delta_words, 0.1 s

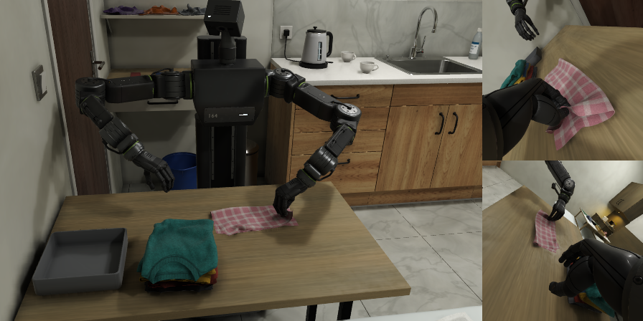R -223 603 1110, 13 99 -3, 97 -14 -21, 39, tips 12 14 104, 18 65 105, 3 65 105, -11 66 102, -24 68 92. L 149 703 1152, -7 100 -1, 97 7 23, 0, tips 13 -39 101, 19 -46 106, 4 -46 105, -10 -40 102, -23 -42 92. Base. Camera 1489, 1 42 91, 100 -2 0

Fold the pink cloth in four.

R right 0 tipaway 0 close 1t500501500i500500500m500500500r500500500l500500500 L right 2 down 9 tipright 2t504478487i497518491m500508496r500500500l500500500
